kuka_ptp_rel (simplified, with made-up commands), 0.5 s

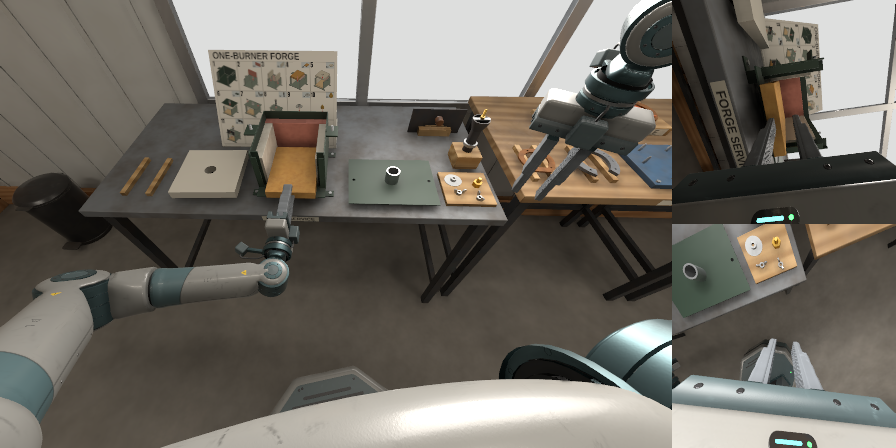R joints 138 82 -125 128 -77 96 87, 404 -447 987, 0 0 -100, -67 -74 0, 29. L joints 51 27 -99 108 -45 -76 12, 658 19 800, 97 -22 0, 0 0 100, 32. Torso joints 631. Base. Camera 125 -16 1348, 59 -11 -80, -19 -98 0

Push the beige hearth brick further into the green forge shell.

R: PTP_REL {A1 0.04, A2 0.00, A3 0.03, A4 0.05, A5 0.03, A6 0.04, A7 0.05}
L: PTP_REL {A1 0.50, A2 -0.45, A3 0.32, A4 -1.48, A5 0.49, A6 1.05, A7 0.52}
L: GRIP(33.0)
